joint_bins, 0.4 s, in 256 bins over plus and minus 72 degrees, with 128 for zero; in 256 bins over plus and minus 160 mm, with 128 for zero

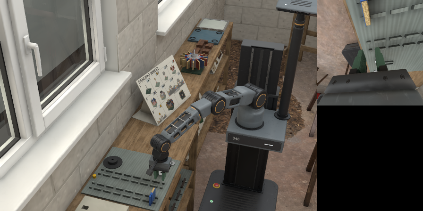R joints 33 69 42 0 68 147, 594 -341 92, 1 0 -100, 0 -100 0, 26. Torso joints 489. Base. Camera 2049 134 1437, -81 -27 -53, -32 95 0

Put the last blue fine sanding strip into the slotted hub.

128 128 128 128 128 128 71 128 183 128 128
